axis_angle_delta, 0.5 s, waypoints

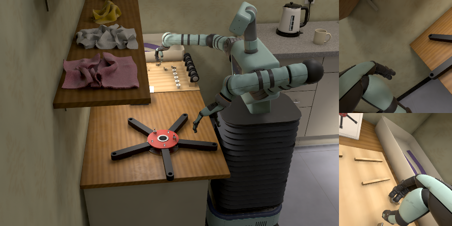R 449 -691 85, 0 1 -100, 48 -88 -1, 26, tips 13 20 104, 20 59 105, 5 59 105. L 360 469 312, 0 0 -100, -98 -18 0, 81, tips 13 10 103, 18 -89 104, 3 -90 105. Base. Camera 634 1624 1123, -9 -84 -54, -99 11 0

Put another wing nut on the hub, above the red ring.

right position: 0.0 -7.1 -3.1; rotation: -0.13 -0.04 -0.99 6.7; gripper: 2.6; thumb: 0.0 0.0 0.0; middle: 0.0 -0.1 0.0
left position: 0.0 0.0 0.0; thumb: 0.0 0.0 0.0; index: 0.0 0.0 0.0; middle: 0.0 0.0 0.0
base: 0.0 0.0 0.0
